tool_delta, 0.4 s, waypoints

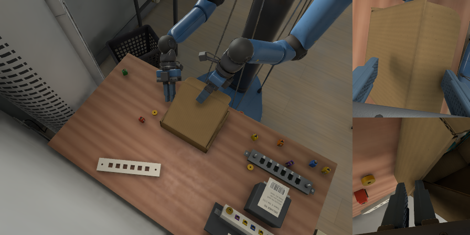R -34 867 468, 5 57 -82, 92 -34 -18, 14. L 109 764 443, -37 92 -11, 51 30 80, 94. Base. Camera 944, -1 92 40, 100 1 0

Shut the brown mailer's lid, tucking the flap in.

R504500501500501500500 L488502544496500499501 B500500500
